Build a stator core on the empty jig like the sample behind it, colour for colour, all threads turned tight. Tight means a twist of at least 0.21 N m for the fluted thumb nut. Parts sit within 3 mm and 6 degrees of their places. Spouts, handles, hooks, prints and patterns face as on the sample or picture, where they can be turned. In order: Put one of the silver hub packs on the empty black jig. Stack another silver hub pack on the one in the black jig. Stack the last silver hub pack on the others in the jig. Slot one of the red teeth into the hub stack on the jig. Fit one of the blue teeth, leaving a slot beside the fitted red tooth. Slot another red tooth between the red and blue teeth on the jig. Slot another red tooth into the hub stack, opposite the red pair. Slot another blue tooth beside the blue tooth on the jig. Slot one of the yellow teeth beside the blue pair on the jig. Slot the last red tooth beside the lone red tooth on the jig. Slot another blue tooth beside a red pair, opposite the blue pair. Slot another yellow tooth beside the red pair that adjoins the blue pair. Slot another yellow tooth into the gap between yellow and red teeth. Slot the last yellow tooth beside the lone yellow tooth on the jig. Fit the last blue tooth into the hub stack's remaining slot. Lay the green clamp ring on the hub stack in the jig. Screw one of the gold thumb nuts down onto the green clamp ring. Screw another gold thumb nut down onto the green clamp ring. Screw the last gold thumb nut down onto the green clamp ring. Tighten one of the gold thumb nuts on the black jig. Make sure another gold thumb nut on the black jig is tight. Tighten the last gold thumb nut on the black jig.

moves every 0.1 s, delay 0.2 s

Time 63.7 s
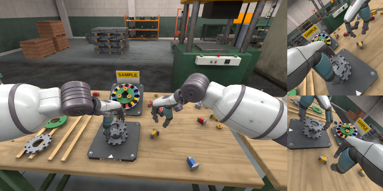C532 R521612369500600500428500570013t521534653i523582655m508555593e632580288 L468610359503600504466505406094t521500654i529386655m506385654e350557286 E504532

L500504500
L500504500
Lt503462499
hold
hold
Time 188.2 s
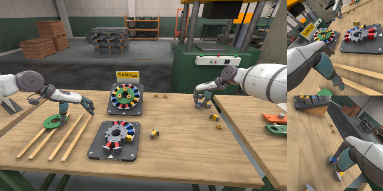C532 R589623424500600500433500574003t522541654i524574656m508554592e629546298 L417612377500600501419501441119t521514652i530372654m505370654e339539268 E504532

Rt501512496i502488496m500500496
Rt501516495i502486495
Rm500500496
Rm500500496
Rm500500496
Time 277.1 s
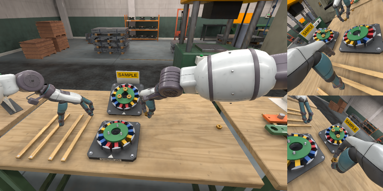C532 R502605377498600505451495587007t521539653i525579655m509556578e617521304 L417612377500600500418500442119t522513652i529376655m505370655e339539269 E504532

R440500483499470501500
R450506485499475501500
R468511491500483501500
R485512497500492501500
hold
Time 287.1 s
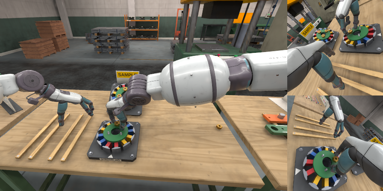C532 R470610364497600503423496564024t522528653i522593654m509554586e598526315 L417612377500600500418500442119t522513652i529376655m505370655e338539268 E504532

R502501495499472501500i500498500e511537501 Le501497499
R502500494499472501500e509552502
R510501508499479500500i500497500m500500501e507547501
R519500529499489500500i500496500e505529499
R524502532e507516497
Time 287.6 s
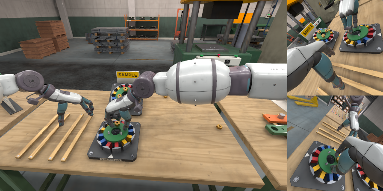C532 R471610361496600501402496521024t521528653i522592655m509554592e602536315 L417612377500600500418500442119t522513652i529376655m505370655e339539268 E504532

R525502520i500487499
R511502492i502484499
R491500467i501488499
R476500463i501493499e494489503
R472502474i499504501
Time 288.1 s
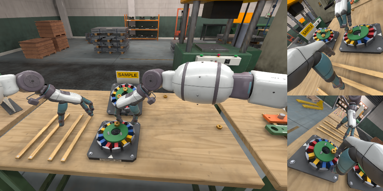C532 R479610369496600501402496517020t521528653i523584654m509554593e605544313 L417613377500600500418500442119t522513652i529376655m505370655e338538268 E504532

R487502506i498510502
R509502533i499507501
R524501536i499506501e506509497
R530502524e512503494
R514502493i500487499e512496494
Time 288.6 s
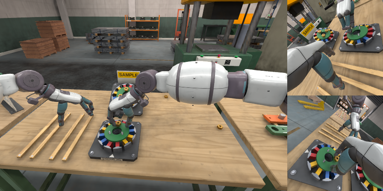C532 R475610367496600500401496515026t521529653i523597656m509554593e604543315 L417612377500600500418500442119t522513652i529376655m505370655e340539269 E504532

R490500466i501491499e504492498
R475498464i500498499e493488503
R472500477
R488502508i498513502
R510503533
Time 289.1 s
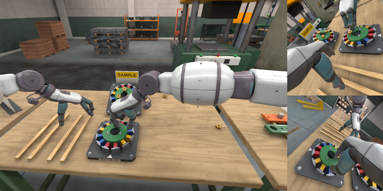C532 R474611361496600501401496516018t521528653i523579653m509554593e605541314 L417612377500600500418500442119t522513652i529376655m505370655e338539269 E504532

R524501535i500502501
R528502521i499492499e511504495
R512501492i501486499e512495494
R490499466i501491499e504490498
R475498464i500498500e495488502
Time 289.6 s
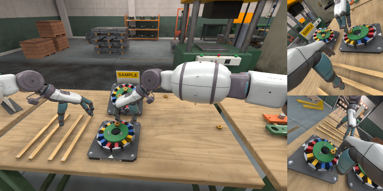C532 R480611370496600500401496516023t521528653i522590655m509554593e604544314 L417613377500600500418500442119t522513652i529376655m505370655e338538268 E504532

R472501477
R488502508i498513502
R510502533i499506501
R524501535i500502500
R528501521i499492499e511503495
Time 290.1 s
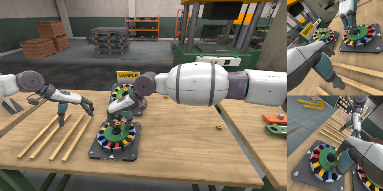C532 R473611364496600500401496516023t521528653i523589655m509554593e604542315 L417613377500600500419500442119t522513652i529376655m505370655e340539269 E504532

R513501492i501487499e511495495
R490499466i501490499e504490498
R475499464i500496499e493489503
R471500476i499507501
R488502508i498511502
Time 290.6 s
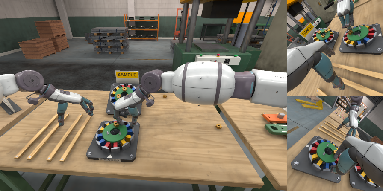C532 R477611364496600500402496517016t521528653i524575652m509554593e605542313 L417612377500600500418500442119t522513652i529376655m505370655e338539268 E504532

R510502534i499506501
R525501535e505510498
R529502521e511504495
R513501492i501487499e512496494
R490499466i501490499e506492497
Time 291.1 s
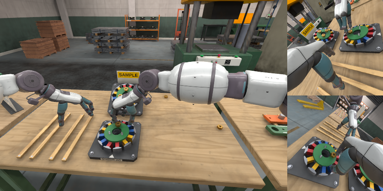C532 R478611370496600500401496516026t521529653i521596655m509554593e603544315 L417613377500600500418500442119t522513652i529376655m505370655e339538268 E504532

R474499464e493488503
R467502477
R481502509i498510502
R504503534i499506501
R525501535e507509497
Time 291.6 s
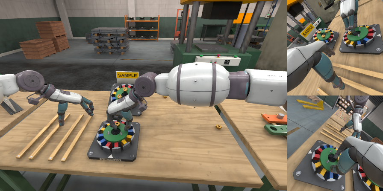C532 R471612362496600501401496516019t521528653i523582654m509554593e603541315 L417612378500600500418500442119t522513652i529376655m505370655e339539270 E504532

R537501518i500499500e521504490
R526500489i501495499e523498489
R502500464i500495499e516493492
R478500464i500498500e496491502
R464500481e479492510
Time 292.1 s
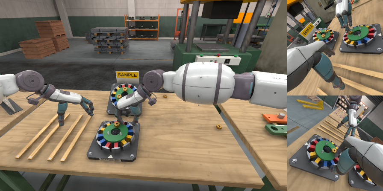C532 R480611367496600500401496516021t521528653i522586654m509554593e606544313 L417612377500600500418500442119t522513652i529376655m505370655e338538268 E504532

R474501511i499505501
R499501535
R523502534
R537501518t500501500e520505491
R525501489i501494499e523496489
